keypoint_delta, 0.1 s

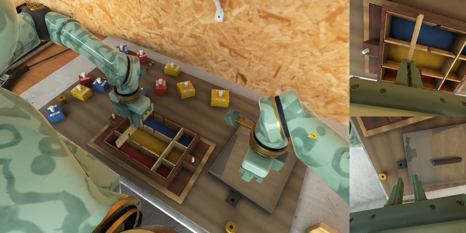R 179 484 223, 1 100 0, 54 0 84, 20. L -124 542 415, 0 100 1, 85 0 -53, 5. Base. Camera 639, 0 78 63, 100 0 0

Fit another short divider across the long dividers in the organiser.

L501502499495501503503501497 B500500500
